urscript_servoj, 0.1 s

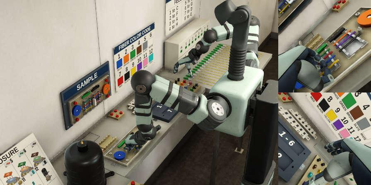R joints 160 63 30 135 58 10 -29, 428 -290 178, 0 1 -100, 100 0 0, 81, tips 13 -10 103, 18 89 104, 3 90 105, -11 90 102. L joints 128 22 -6 132 -19 39 -29, 425 219 16, 3 -18 -98, -100 0 -4, 0, tips 15 -30 90, 15 -48 91, 6 -36 58, -9 -34 52. Torso joints 793. Base. Camera -364 1410 1194, 46 -72 -52, -85 -52 -2
servoj([2.7933, 1.1080, 0.5223, 2.3532, 1.0167, 0.1684, -0.5047]) # right
rq_move(0) # right
set_thumb([0.013, -0.010, 0.103]) # right
set_index([0.018, 0.089, 0.104]) # right
set_middle([0.003, 0.090, 0.105]) # right
set_ring([-0.011, 0.090, 0.102]) # right
servoj([2.2283, 0.3908, -0.1083, 2.3060, -0.3353, 0.6809, -0.5056]) # left
rq_move(255) # left
set_thumb([0.015, -0.030, 0.090]) # left
set_index([0.015, -0.048, 0.091]) # left
set_middle([0.006, -0.036, 0.058]) # left
set_ring([-0.009, -0.034, 0.052]) # left
set_torso([0.793])
set_base([0.000, 0.000, 0.0000])

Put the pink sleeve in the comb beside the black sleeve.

servoj([2.7945, 1.1096, 0.5218, 2.3536, 1.0175, 0.1683, -0.5056]) # right
servoj([2.2826, 0.3593, -0.1104, 2.3209, -0.2818, 0.6634, -0.4081]) # left
set_index([0.016, -0.049, 0.091]) # left
set_middle([0.006, -0.037, 0.059]) # left
set_ring([-0.009, -0.034, 0.053]) # left
set_base([0.000, 0.000, 0.0001])
